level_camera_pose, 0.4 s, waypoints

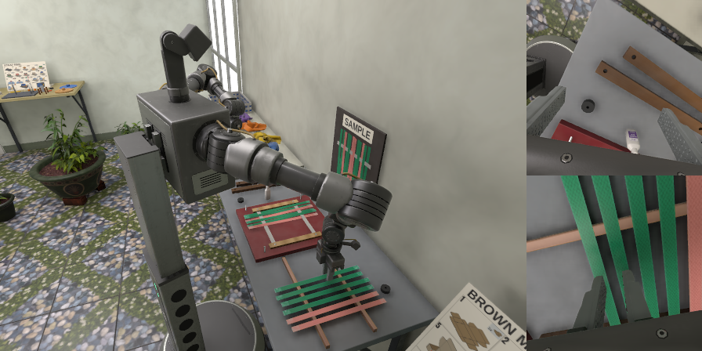R 206 856 750, -1 100 0, 30 0 -95, 21. L -162 731 1382, 0 100 0, 82 0 57, 110. Base. Camera 908, -1 51 86, 100 3 0
R552714437499600500530500405021 L460683596500600500582500557110 B500500500

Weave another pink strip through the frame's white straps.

R568716407500600500530500405021
